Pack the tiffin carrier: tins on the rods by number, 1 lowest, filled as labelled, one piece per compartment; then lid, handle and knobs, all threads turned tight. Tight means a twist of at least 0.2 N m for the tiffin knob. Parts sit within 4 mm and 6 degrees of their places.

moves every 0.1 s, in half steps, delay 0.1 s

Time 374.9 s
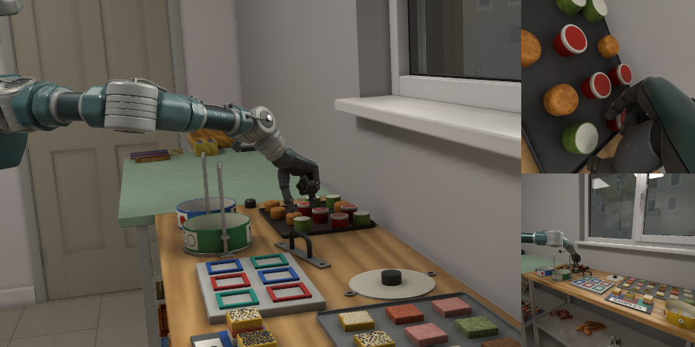C512 R520597628513596476576506565031t515515625i515579626m507544574r490540566l478539560e437529569

R492520496t500504500i500497500
R492526496t500505499m500500499
R495526498t500506499i500495499m500500497r500500498l501501498
R496524499t500502500i500498500m499500500r500499500l501500500
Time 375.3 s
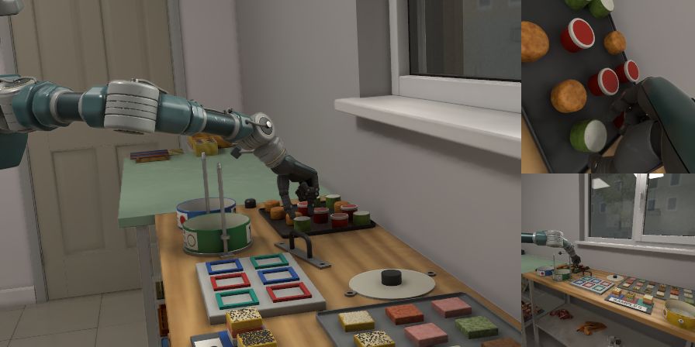C512 R519601628513596476576506565026t515519624i515576626m507544574r490540566l478539560e437530569

R498520501t500499500m500500501r500500501
Rr500500501l500500501
R496502499m500500501
hold
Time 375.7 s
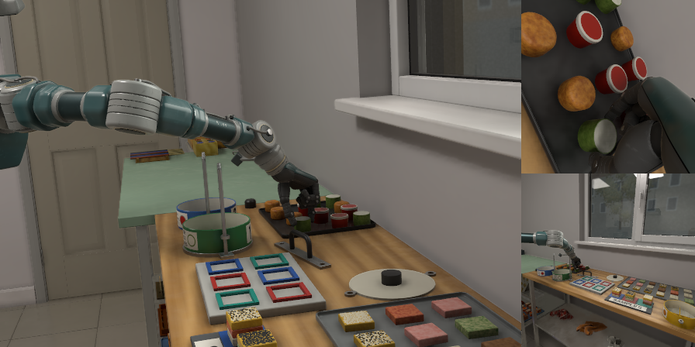C512 R519605628513596476576506565025t515519624i515575626m506544574r490540566l479539559e438530570

Rt500504500i500494500
hold
Rt500504500i500494499
Rt500501500i500497499
